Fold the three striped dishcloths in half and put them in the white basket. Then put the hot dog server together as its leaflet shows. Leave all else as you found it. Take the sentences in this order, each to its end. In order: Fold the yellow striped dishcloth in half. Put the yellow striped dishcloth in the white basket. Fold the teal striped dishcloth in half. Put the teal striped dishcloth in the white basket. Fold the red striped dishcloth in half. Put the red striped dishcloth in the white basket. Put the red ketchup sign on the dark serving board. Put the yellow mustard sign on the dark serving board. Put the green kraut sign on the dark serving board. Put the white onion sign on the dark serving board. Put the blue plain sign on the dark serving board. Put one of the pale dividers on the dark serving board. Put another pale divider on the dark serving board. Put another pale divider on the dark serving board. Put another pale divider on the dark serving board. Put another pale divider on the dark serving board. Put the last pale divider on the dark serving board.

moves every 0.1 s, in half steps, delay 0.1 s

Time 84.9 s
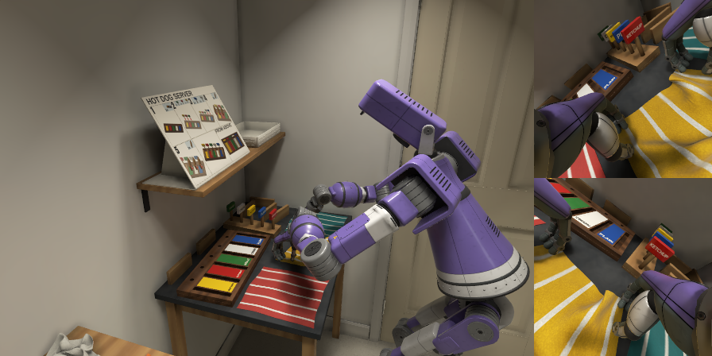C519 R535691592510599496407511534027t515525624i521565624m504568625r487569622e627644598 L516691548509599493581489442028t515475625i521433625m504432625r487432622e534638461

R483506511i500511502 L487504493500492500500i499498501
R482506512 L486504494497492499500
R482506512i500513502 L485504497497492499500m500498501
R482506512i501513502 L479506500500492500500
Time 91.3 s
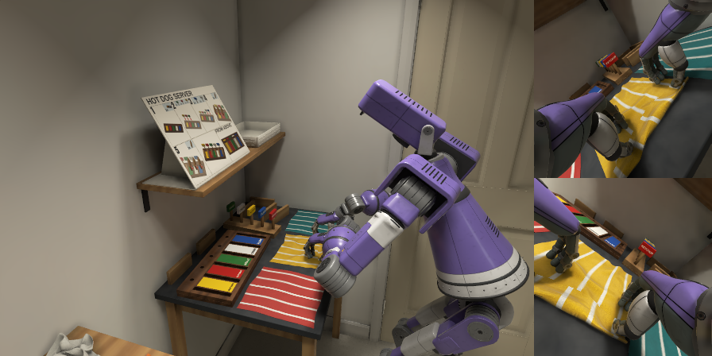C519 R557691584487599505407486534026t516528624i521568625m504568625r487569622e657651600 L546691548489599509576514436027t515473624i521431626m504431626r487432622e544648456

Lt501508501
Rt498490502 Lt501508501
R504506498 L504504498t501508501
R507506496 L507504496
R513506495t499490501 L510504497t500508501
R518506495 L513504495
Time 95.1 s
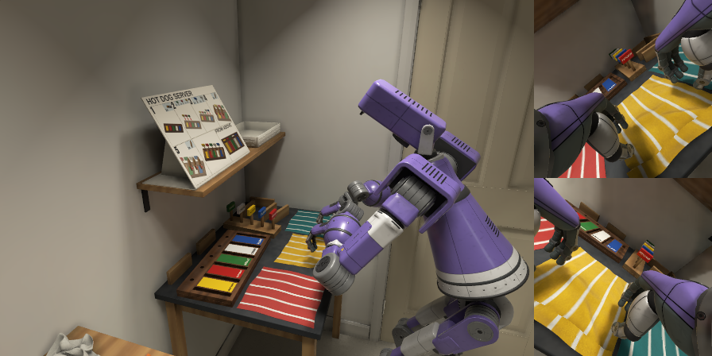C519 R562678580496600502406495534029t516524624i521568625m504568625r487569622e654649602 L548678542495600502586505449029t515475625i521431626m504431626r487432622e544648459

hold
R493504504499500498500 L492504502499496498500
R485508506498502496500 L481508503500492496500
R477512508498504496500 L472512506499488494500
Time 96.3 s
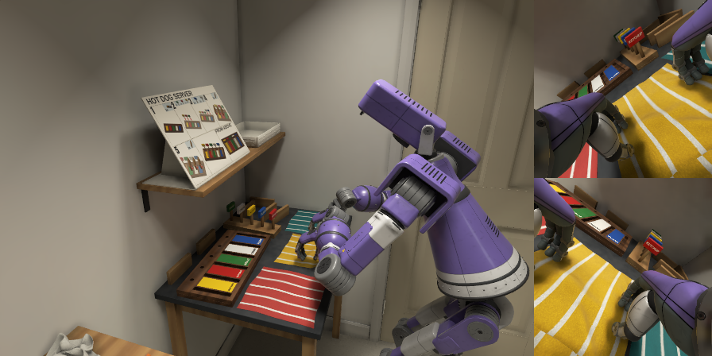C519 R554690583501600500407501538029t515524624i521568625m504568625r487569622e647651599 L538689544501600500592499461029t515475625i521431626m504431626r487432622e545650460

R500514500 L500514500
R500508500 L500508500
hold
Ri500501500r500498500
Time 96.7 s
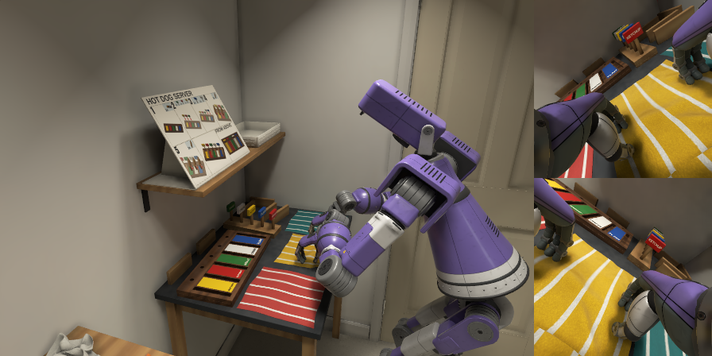C519 R554692583501600500407501538029t515524624i521568625m504568625r487569622e648652598 L538691544501600500592499461029t515475625i521431626m504431626r487432622e546651460

Rt500506500i500498500m500498500r500495500
Rt500511498i499494499m500497499
R500502500t501513497i499492499m500496499r500496500 L500502500
R500506500t500507498i500495499m500496499r500496500 L500506500
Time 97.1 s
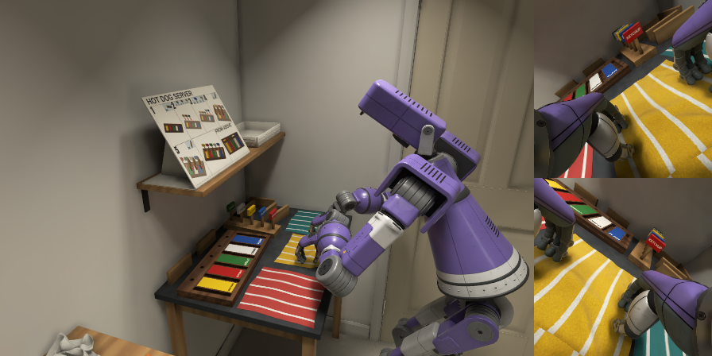C519 R554692583501600500407501538015t516534622i521563624m504565624r487564622e648652598 L538692544501600500592499461029t515475625i521431626m504431626r487432622e546651460

R500508500t499491502i500505501m500503501r500505500 L502508499
R500510500i501507501 L502510499
R500500500i501509502m500506502 L500500500i500500499
Rt500492502i501509502m500506502 Lm500500499
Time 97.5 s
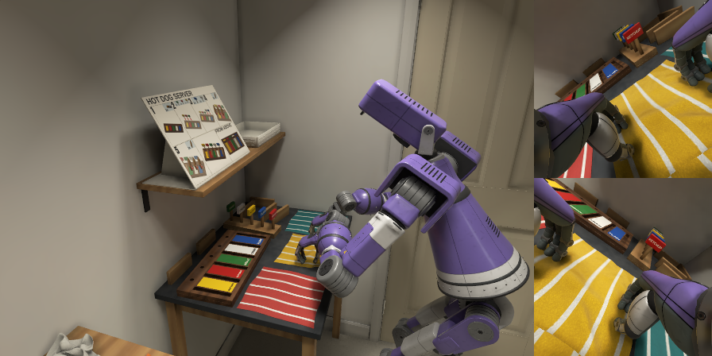C519 R554692583501600500407501538021t515530623i521565624m504566624r487569622e648652598 L538692544501600500592499461029t515475625i521432626m504431626r487432622e546651460

Rt500493501i500507501m500505501 L498500501500500500500
Rt500497500i500506501m500505501
Lm500500501
Li500500501
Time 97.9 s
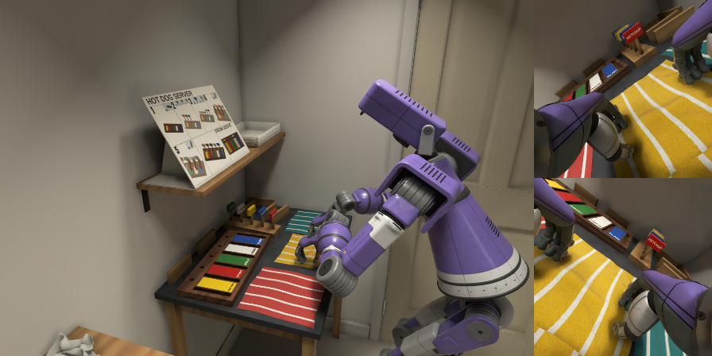C519 R554692583501600500407501538031t515524624i521570625m504570625r487569622e648652598 L538692544501600500592499461028t515475624i521432625m504432626r487432622e546651460

Rt500501500 L500502500
R498504501m499502501 L500504500
R498506501 L500508500
R498508501i500503501
Ri500502501m500501501 L500508500i500499500m500499500
hold
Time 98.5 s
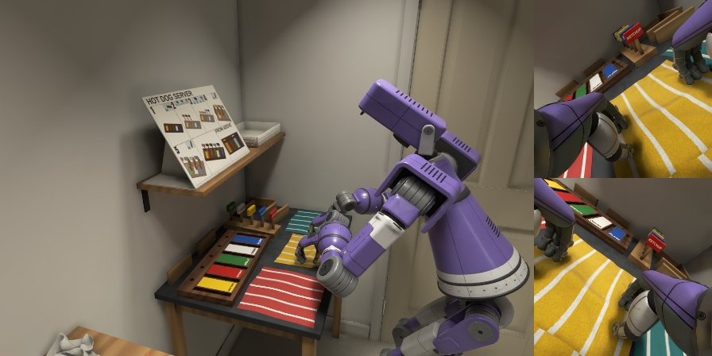C519 R554692583500600500407500538029t515524624i521569626m504569625r487569622e648652598 L538692544500600501592500461028t515476625i521433625m504432625r487432622e546651459

R501508502t500501500 L500510500t500499500
L500508500
Rt501502500 Li500498500m501498500
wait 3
Rt500504500i500497500m500497500r500497500 Lt500496500i500502501m500502501r500504500
Rt500505500i500494500m500495500r500495500 Lt500494500i500503501m499504501r500505500
Rt500505500i500494500m500495500r500495500 Li500505500m499505500r500505500
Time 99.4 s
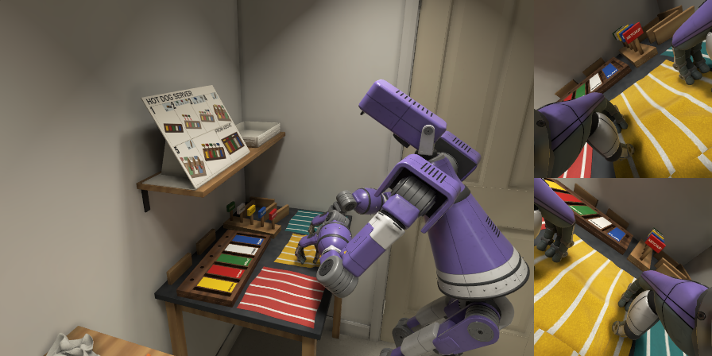C519 R554692583500600500407500538027t515527625i521568626m504568626r487567622e648652598 L538692544500600500592500461027t515474625i521433626m505432625r487434622e546651460

Rt500505500i500493500m500494500r500495500 L502508499t500494500i500506500m500506500r500505500
Rt500505500i500494499m500494500r500495500 Lt500495500i500506500m500506500r500505500
Rt500505500i500497499m500494500r500495500 Lt500495500i500502500m500505500r500505500
Rt500505500m500494500r500495500 Lt500495500m500506500r500505500
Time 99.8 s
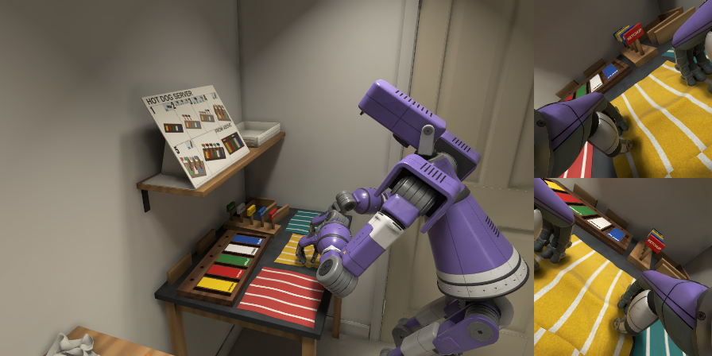C519 R553692583500600500407500538015t515533625i521566626m504560626r487560622e648652598 L537692544500600501592501461014t515467625i521436627m504439626r487441622e546651460

R504510498t500505500m500494500r500495500 Lt500494500i500501499m500506500r500505500
Rt500505499m500496499r500495500 L504508498t500494499m500506499r500506500
Rt500505500m500498499r500495500 Lt500493499m500502499r500506500
Rt500504500r500494500 Lt500494500r500506500
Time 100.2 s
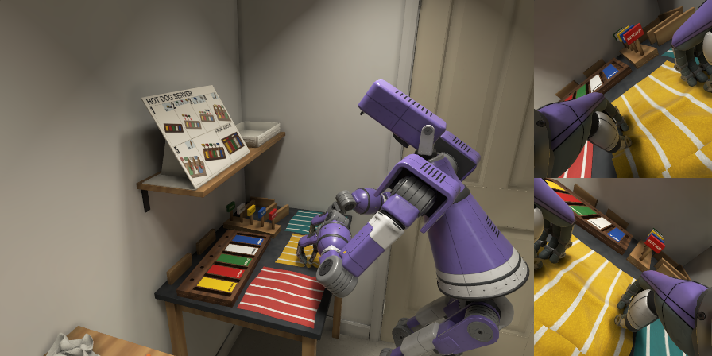C519 R553692583500600500407500538007t515539624i521563626m504558626r487554622e647652598 L537692544500600501592500461008t515462625i521437626m504442626r487448622e546651460

Rt500504500r500494500 Lr500505500
Rt500506500r500495500 Lt500493500
Lt500493499
Rt500506500 Lt502483493i500510497m500506498r500494499
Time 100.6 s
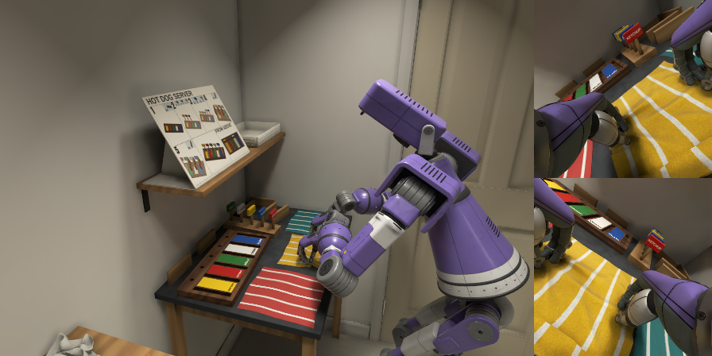C519 R554692582500600500407500538003t515542625i521564626m504557625r487547622e648652598 L538692544500600500592500461004t515458626i521436626m504442626r487452622e546651460

Rt501510496i500493498m500496499r500506500 Lt504467484i499520493m501512495r500495499
R501508502t503526489i499483495m501490497r500505500 Lt505461477i499523491m501515494
Rt505540478i499478491m501487494 L500508500i499521491
Rt505535479i499480491m501489494
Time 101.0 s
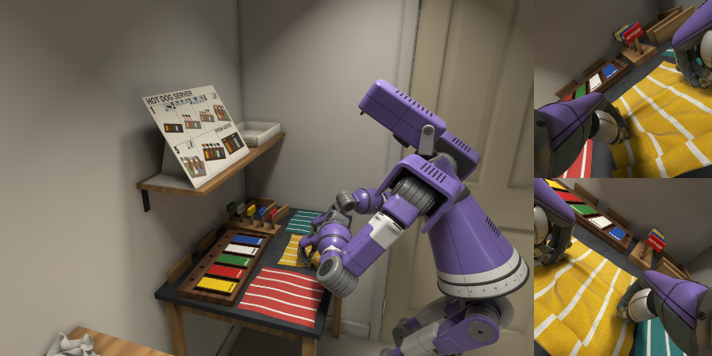C519 R554692583501600500407501538000t515551623i521558624m504553624r487552622e648652598 L537692544500600500592500461000t516449623i523443624m504445625r487447621e546651460

R500506500m501490495
Lt505478485i496514493
R500508496t505530481m501490495r500499500 L504506498t504482488
Lm501507497
Ri495482492 L504508498
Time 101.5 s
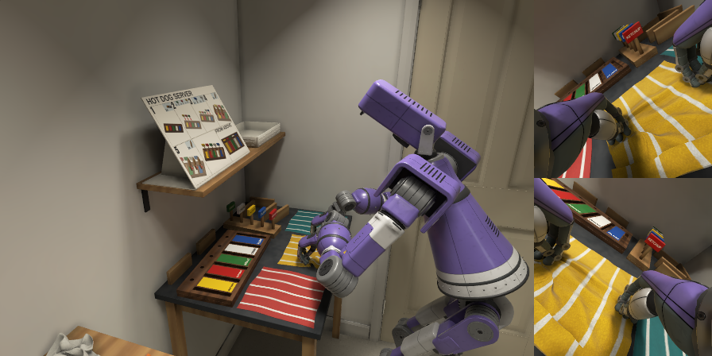C519 R554692583500600500408500538000t516556621i525556624m505552624r487552622e648652598 L537692544500600500592500461000t515436617i523449622m504450623r487447621e546651460

Lt505481487i496513494m501508496r500502500
hold
Ri499479491 Li498514494
L502510499t507481487
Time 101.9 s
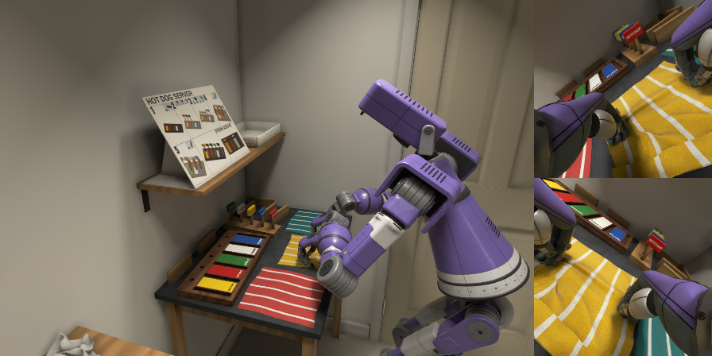C519 R554692582500600500407500538000t514555622i520558625m505552624r487551622e648652598 L537692544500600501592500461000t513436617i520449622m504450623r487449621e546651460

hold
hold
Rm499489495
Ri496481491
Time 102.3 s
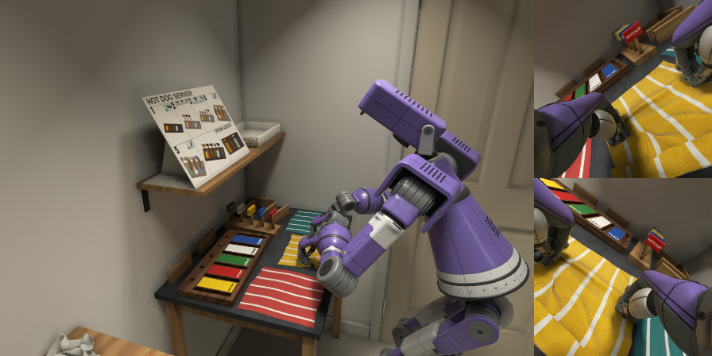C519 R554692583500600500407500538000t515556621i523556624m505552624r487551622e648652598 L537693544500600500592500461000t512436617i520450621m504450622r487449621e546651460

Rr500499500
Rt506519487m502494498r500498500
Rt504508495i496493497 Lm501505499
Rt504506496 Lm501503500
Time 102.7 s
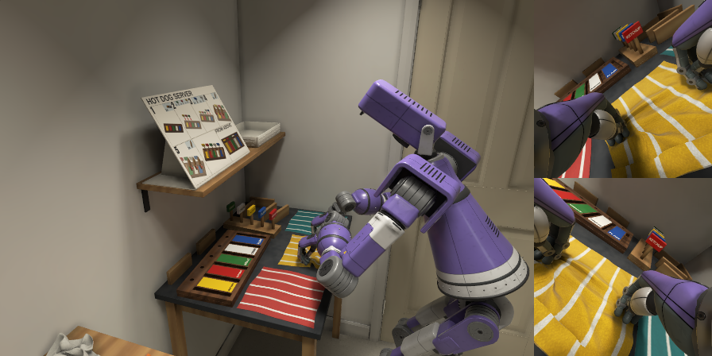C519 R554693583501600500407501538000t515575610i523545620m504542620r487551622e648652598 L537693544500600500592500461000t513436617i520450621m504454620r487450621e546651460

Ri497491496
Ri500488494
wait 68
R502498499 L503502496
R502492499t506499501i500493497m500504501r500502500 L503494496t506488492i500507497m500495503r500496501
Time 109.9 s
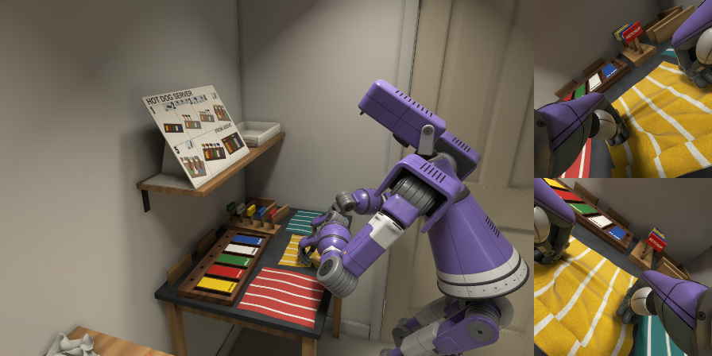C519 R554693583501600500407501538000t512575611i520548621m505542620r487550622e648652598 L537693544500600500592500461000t513437618i520450621m505457618r487449621e546651460

R502482499t502475511i501508502m499516504r500508500 L501484497t503513503i501493502m499489504r500487501
R500474500t501451514i501518503m498527505r500520501 L500476500t502537507i501481504m499477506r500483501
R498470501t500446514i501524504m499531506r500521500 L500472500t501543508i501480504m498472507r500482500
R498468501t497448515m498529507r501514499 L498470501t501541509i501479505m499472509
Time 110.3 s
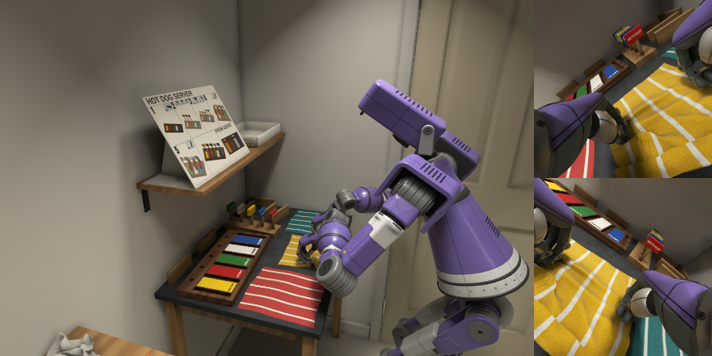C519 R554688583501600500407501538000t514572608i521547619m505543616r487564623e647651599 L538689544501600500592500461000t514440615i521449621m505456616r487435622e546651460

R499472498t496450517m499530510r501507499 L498472501i501477505m498474509
R499478498t495451518i502527506m497529510 L500476500t501537511m498474511
R500484500501500502500t495454517i502528506m498529510r500501500 L500482500t500538510i501476506m498473511
R500490500t493451518i503528506m497530511 L500490500t499538509i502476507
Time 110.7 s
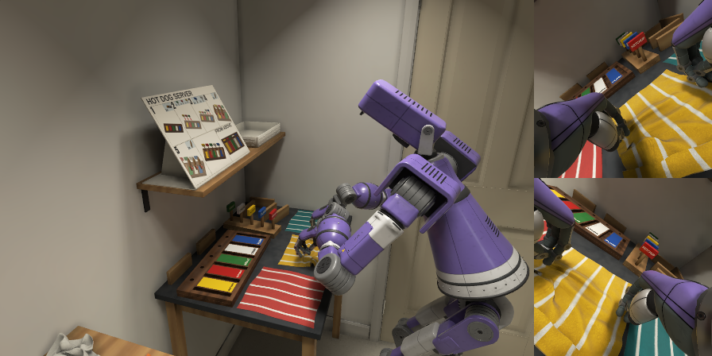C519 R554683582501600500407501538000t515570606i521546618m505543613r488574622e646650600 L537683544501600500592500461000t514442614i522450620m505455614r487426622e544650461

R500496500t493453518i503525507m498529512 L500494500t499539509m497474512
Rt493452518i503526506 Lt498538509i503475508
R500500500t501478505i500509501m500509502 Lt497528505i500487502m499481507
Rt504492501m501504501 Lt499508501i499498500m501494501
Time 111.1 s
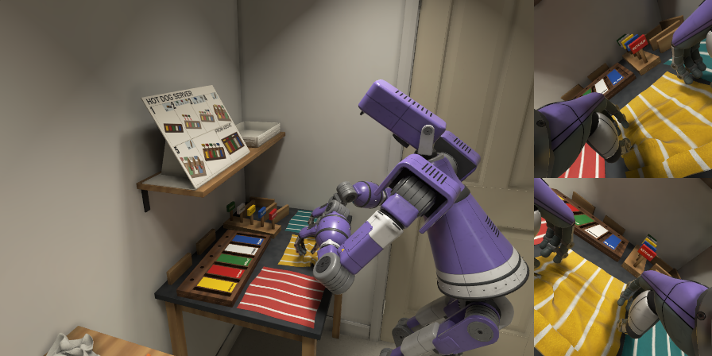C519 R554682583500600500407500538028t509527624i524570624m503571625r488574622e646650600 L537682544501600500592499461028t514473622i524428627m502432625r487426622e544649461

Rt504497500i499502500m501502500 Lt501503501i498500499
Rt503499499i499500500
Lt501500501i499500499
Ri499499501 Lt501499501
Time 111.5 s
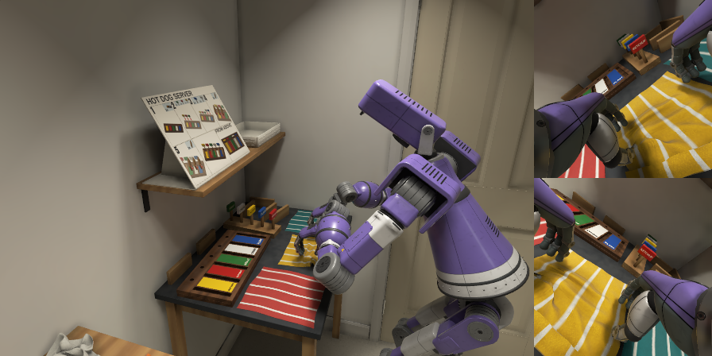C519 R554682583500600500407500538040t514519624i522574625m504574625r488574622e646650600 L537682544501600500592499461040t514481623i522426626m503427626r487426622e544649461

hold
Lt501499501i499501500m501500500
Rt501501500i499500500m500499500 L500502500
R508506498500500504500i499500500 L497506499500500504500
R516512496502500508500 L495510496502502508500
R520518496503500510500 L496516493505500509500
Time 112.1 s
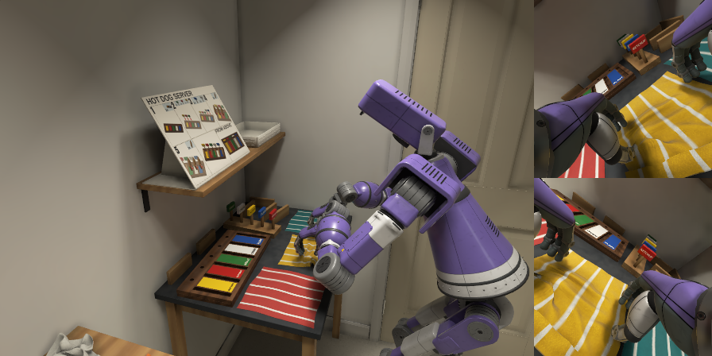C519 R555682582498600501408498538039t514520624i521574625m504573625r488574622e649651600 L537683544498600500592502461038t515480624i521427626m504427626r487426622e544650460

R520522496503500510500 L497522495506500511500
R513528495503500510500 L498526496503500510500
R506528499 L499526498501500506500e504502491
R502524499502500504500 L500524500e502500495
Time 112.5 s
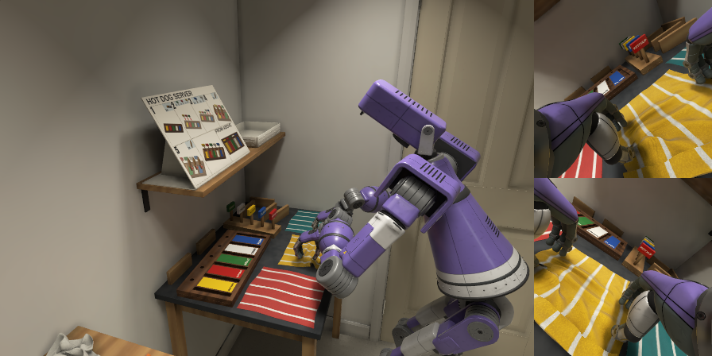C519 R558688581491600503408491538039t515520624i521574625m504573625r488574622e655653598 L536688543492600503591509461038t515480624i521427626m504427626r487426622e546651457

R502520499 L500516500501500502500
L502510499
hold
hold
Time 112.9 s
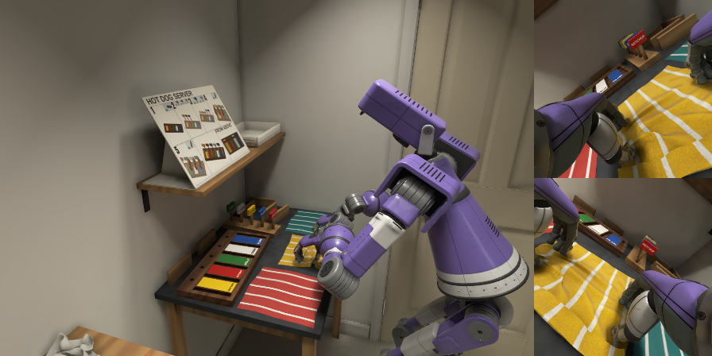C519 R558691581490599503408490538039t515520624i521574625m504573625r488574622e656653597 L536691543490599504591510461038t515480624i521427626m504427626r487426622e547651457

Li500500499
hold
R500502500
L500502500
R500504500
R498504501 L500504500
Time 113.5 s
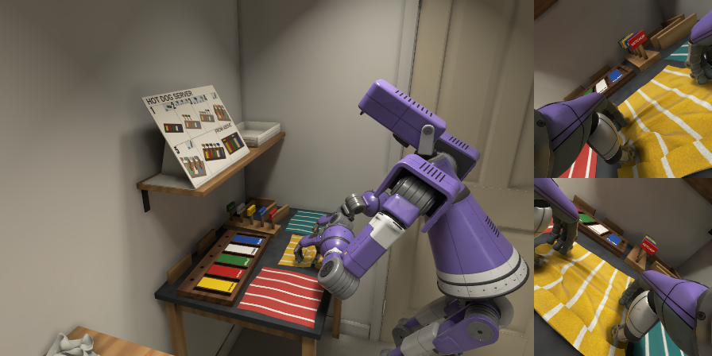C519 R558691581490599503408490538039t515520624i521574625m504573625r488574622e656653597 L536691543491599504591510461038t515480624i521427625m504427626r487426622e547651457

hold
Rt501500500 L498504501
R500504500
hold
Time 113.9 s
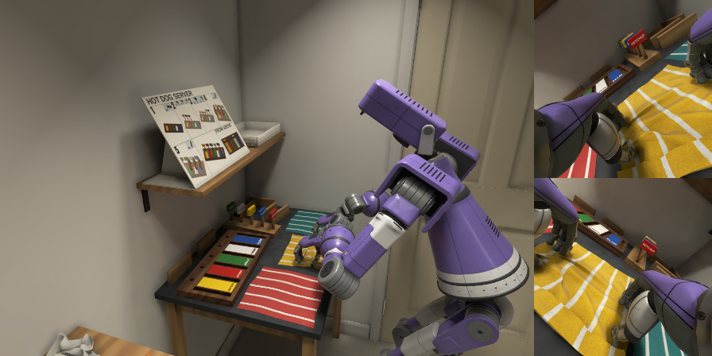C519 R558691582490599503408490538039t515520624i521574625m504573625r488574622e656653597 L536691543491599504591510461039t515480624i521426625m504427626r487426622e547651457

hold
Rt501501500 L503502501
R502504499 L504502500
L508502498t501500500
R504504500 L511502494
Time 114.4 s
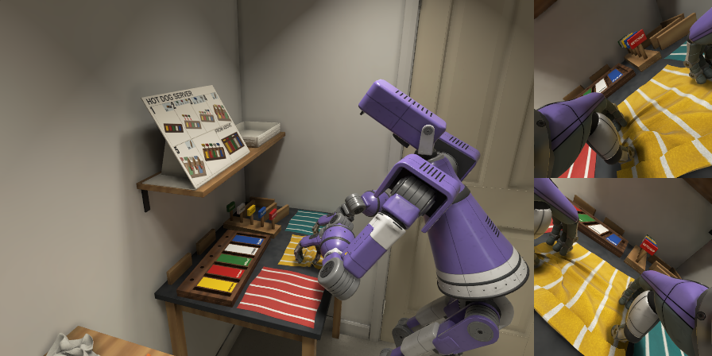C519 R558691581490599503408490538038t515520624i521574625m504573625r488574622e656653597 L537691542491599504591510461037t515479624i521426625m504427626r487426622e547651457

R506502499 L512504493
R506502499 L513504495
R505504497t501498500 L515502494t500504501i500500501
R506502499 L517502493t500506501
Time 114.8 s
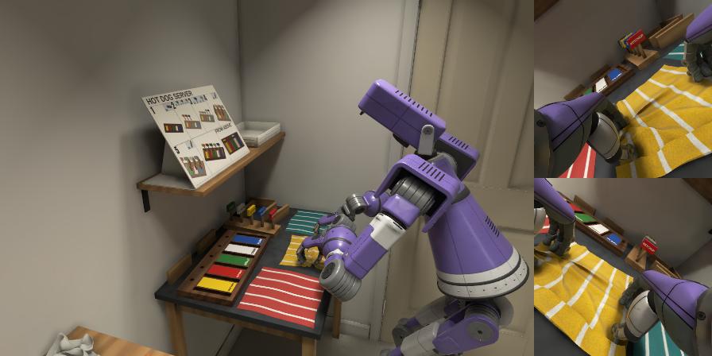C519 R559691581490599503408490538035t515523624i521574625m504573625r488574622e657654597 L539691541491599504591510461035t515476624i521426625m504427626r487426622e548652456

R506502499502500499500t501496501 L517504493t500506501
R506504499t501495501 L517504493t500506501
R505504497t500495501 L517504493500500500500t500507501
Rt500493501 L515504494t500508501i500501499
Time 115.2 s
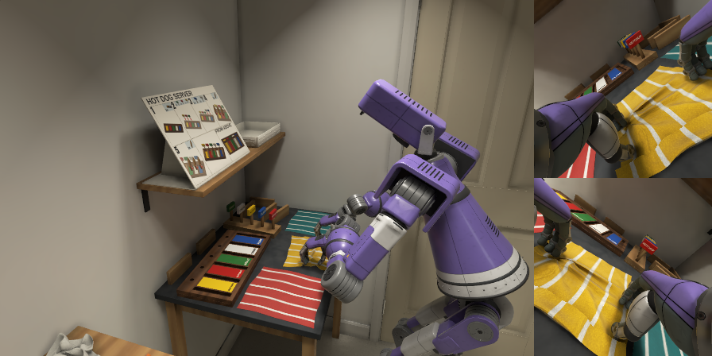C519 R560691581490599504408489538035t516524624i521574625m504573625r488574622e658654597 L542691540490599504591510461035t515476624i521426626m504427626r487426622e549653456

R506504499t499492501 L512506496t500509501
L508504498
Rt499491501 L508504498t500511501
hold
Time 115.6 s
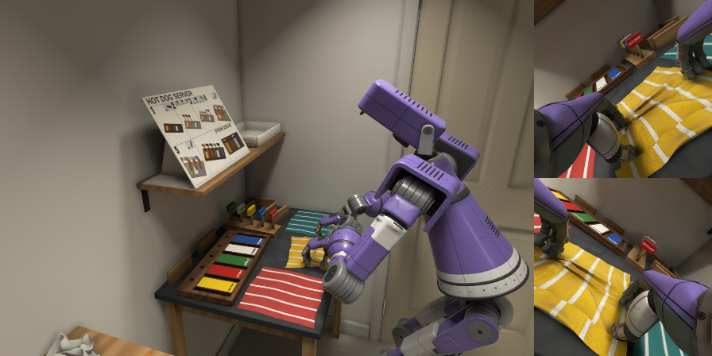C519 R561691581490599504408489538035t516523624i521574625m504573625r488574622e658654597 L544691540490599504591510461035t515477624i521427625m504427626r487426622e550653455

Rt498490501 Lt500511501
Rt498490501 Lt500511501
Rt498490501 Lt500511501
Rt498490501 Lt500511501
R504500500499500498500t498490501 L504500498t500511501
R506490499498500496500t498490501 L505490497499500498500t500511501
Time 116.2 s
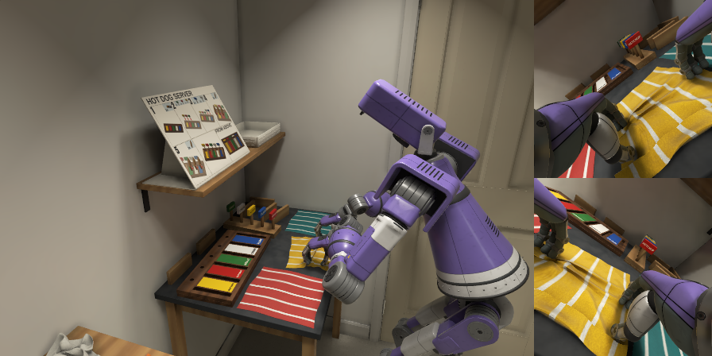C519 R561691581491600504408490538040t515519625i521574625m504573625r488574622e658653597 L544691539491599504591510461039t515481625i521427625m504427626r487426622e550653455

R503482501498500496500 L504482498500500496500
R496476502499500494500t500501499 L498476501499500494500t500500499r500501500
R489478501498500492500t501506499 L491478505496500493500t500488499i500502500m500502499r500505500
R478482505495500491500t501507499 L482480512496500493500t500496500i500500501m500500499r500499500
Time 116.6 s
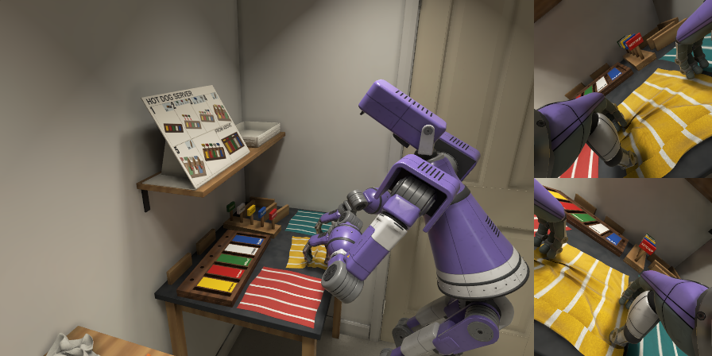C519 R561687581494600503408494538045t514514625i521574625m504573625r488574622e657653598 L545687539494600503592507461045t515487625i521427625m504427626r487427622e549653456

R472488506495500491500 L478488514498500492500t500497500m500501500r500499500
R472492506496500493500 L476494515498500492500t500499500i500499500m500499501r500497500
R481498503 L483498511
R492500502 Lt500498500m500499500
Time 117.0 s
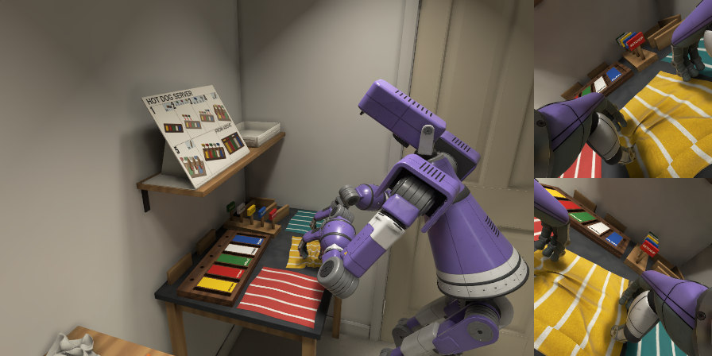C519 R556685582500600500408500538039t515519624i521574625m504573625r488574622e649651599 L540685542500600501592500461039t515481625i521427626m504427626r487426622e547651459

hold
hold
hold
L496504497497494499500t500505500i500495500m500495500r500495500
L494508494497488499500t500508500i500492500m500492500r500492500
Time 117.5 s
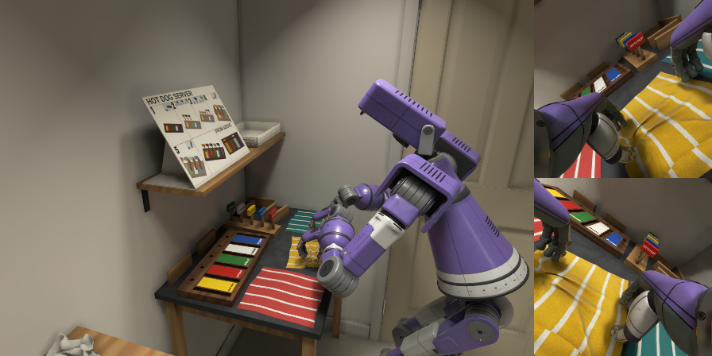C519 R555685582500600500408500538039t515519624i521574625m504573625r488574622e648651598 L540685542500600501592500461039t515480625i521426625m504426625r487426622e547652460

L494512494500486500500
L494516494500488500500
L496518497e500502500
L500520500e499500498
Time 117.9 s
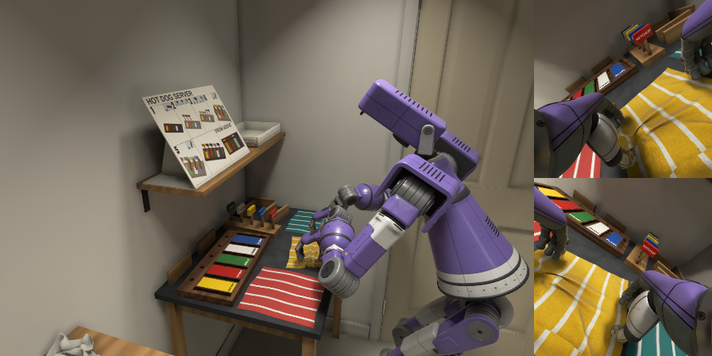C519 R555685582500600500408500538039t515519624i521574625m504573625r488574622e648651598 L539688541500600500595500469054t515488625i521419625m504419625r487418622e548653460

L500518500
L499514498
hold
hold
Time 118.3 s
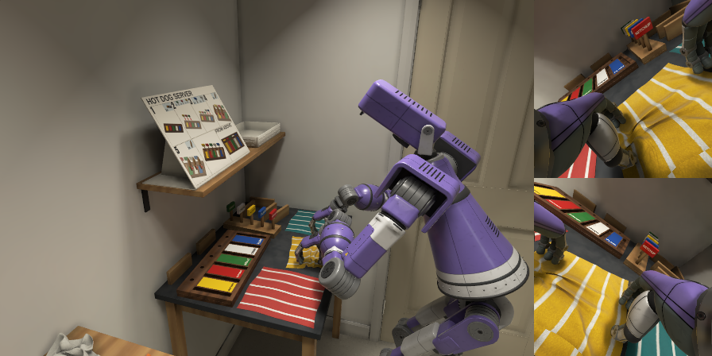C519 R555685582500600500408500538039t515519624i521574625m504573625r488574622e648651599 L539691541500600500595500469054t515488625i521419625m504419625r487418622e548653459

hold
L500502500
L500506500
L502508499
L502508499
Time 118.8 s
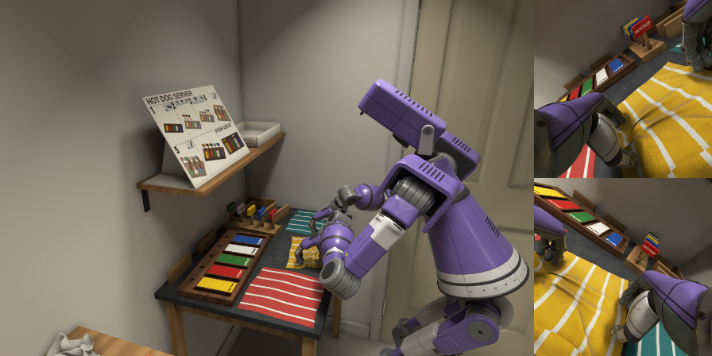C519 R555685582500600500408500538039t515519624i521574625m504573625r488574622e648651598 L539692541500600500595500469054t515488625i521419625m504419625r487418622e548653459

L502510499
hold
hold
L500508500
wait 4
Lt500505500i501494501m500495501r501495500
L498508501t500512500i501487500m500487501r501490500
